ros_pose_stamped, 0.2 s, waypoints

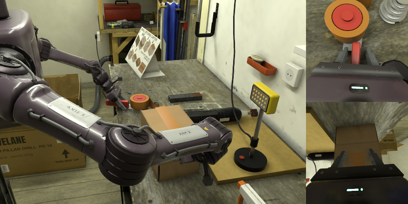R 561 -152 145, 1 72 -69, -100 2 0, 70. L 503 490 16, 55 -28 -78, -44 -90 1, 54. Base. Camera 192 -799 765, 31 82 -48, 94 -34 1
right_pose: {position: {x: 0.5613, y: -0.1520, z: 0.1453}, orientation: {x: -0.645, y: 0.656, z: 0.274, w: 0.281}}
right_gripper: {position: 0.0702}
left_pose: {position: {x: 0.5035, y: 0.4901, z: 0.0160}, orientation: {x: 0.921, y: -0.211, z: 0.318, w: 0.079}}
left_gripper: {position: 0.0540}
base: {forward: 0.0000, left: 0.0000, turn_left: 0.000}

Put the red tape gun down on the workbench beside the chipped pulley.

right_pose: {position: {x: 0.5627, y: -0.1510, z: 0.1449}, orientation: {x: -0.645, y: 0.656, z: 0.274, w: 0.280}}
left_pose: {position: {x: 0.5055, y: 0.4918, z: 0.0130}, orientation: {x: 0.921, y: -0.211, z: 0.318, w: 0.080}}
left_gripper: {position: 0.0558}
base: {forward: 0.0002, left: 0.0002, turn_left: 0.000}
